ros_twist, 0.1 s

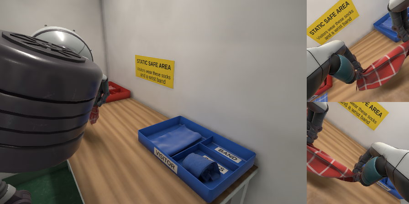R 489 -91 222, 0 0 -100, 100 9 0, 0, tips 21 49 153, 32 64 154, 6 62 154. L 488 101 223, 0 0 -100, -100 8 0, 0, tips 21 -48 154, 30 -65 155, 5 -58 154. Base. Camera 291 -766 477, 55 75 -36, 81 -59 1

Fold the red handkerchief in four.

right_twist: {linear: {x: 0.000, y: 0.000, z: 0.000}, angular: {x: 0.00, y: 0.00, z: 0.00}}
right_gripper: {position: 0.000}
right_thumb: {thumb_x: 0.000, thumb_y: 0.000, thumb_z: 0.000}
right_index: {index_x: 0.000, index_y: 0.000, index_z: 0.000}
right_middle: {middle_x: 0.000, middle_y: 0.000, middle_z: 0.000}
left_twist: {linear: {x: 0.000, y: 0.000, z: 0.000}, angular: {x: 0.00, y: 0.00, z: 0.00}}
left_gripper: {position: 0.000}
left_thumb: {thumb_x: 0.000, thumb_y: 0.000, thumb_z: 0.000}
left_index: {index_x: 0.000, index_y: 0.000, index_z: 0.000}
left_middle: {middle_x: 0.000, middle_y: 0.000, middle_z: 0.000}
cmd_vel: {linear: {x: -0.008, y: 0.138}, angular: {z: 0.00}}
